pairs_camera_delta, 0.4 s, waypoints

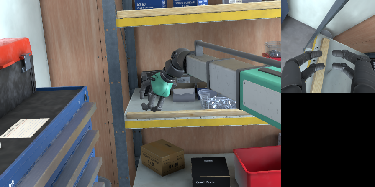R 18 37 1428, -50 63 59, -13 -73 67, 22, tips 18 -21 131, 18 17 131, -18 17 131, -18 -17 131. Camera 478, -7 -96 -27

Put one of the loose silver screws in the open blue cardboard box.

position x=+9 y=-12 z=+75 rotation rx=-18.2 ry=+24.8 rz=+18.6 grip=-5 thumb thumb_x=+0 thumb_y=+4 thumb_z=+0 index index_x=+0 index_y=+0 index_z=-1 middle middle_x=+0 middle_y=+0 middle_z=-1 ring ring_x=+0 ring_y=+0 ring_z=-1
